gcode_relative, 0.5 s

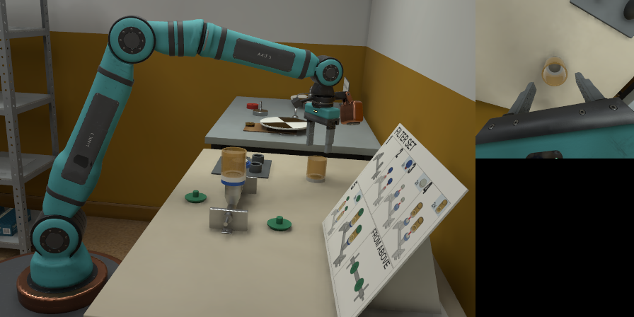R 809 -189 892, 0 0 -100, -10 100 0, 78. Camera 24 -1354 1273, 39 87 -30, 92 -39 4

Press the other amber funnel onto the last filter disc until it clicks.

G91 G1 X0.2 Y-0.6 Z-40.1
